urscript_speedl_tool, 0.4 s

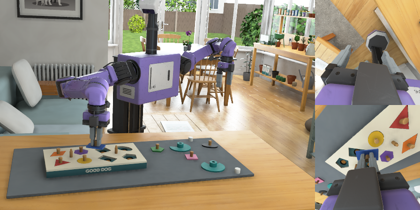R -211 544 1406, -1 100 0, -99 -1 12, 13. L 390 430 2091, 0 100 0, -66 0 -75, 94. Base. Camera 658, 1 26 96, 100 -5 0

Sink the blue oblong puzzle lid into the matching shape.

speedl(in_tool([-0.020, -0.065, 0.046, 0.00, 0.00, 0.41]), a=5) # right
rq_move(254) # right
speedl(in_tool([0.000, 0.000, 0.000, 0.00, 0.00, 0.00]), a=5) # left
rq_move(0) # left
set_base([0.000, 0.000, 0.000])
